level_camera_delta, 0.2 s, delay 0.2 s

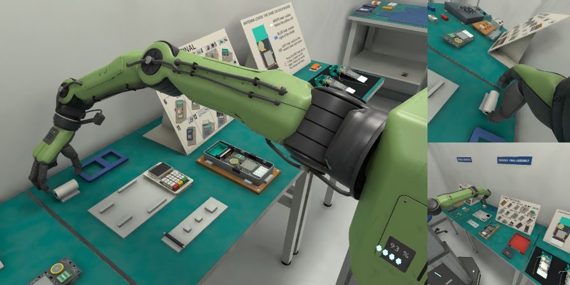R -387 568 653, 0 100 1, -65 1 -76, 72, tips 15 3 125, 23 91 125, 6 90 125, -10 40 66. Base. Camera 1443, 0 57 82, 100 0 0

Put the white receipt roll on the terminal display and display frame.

R500504500500500500499t500500499i500499500m500500500r500500501 B500500500
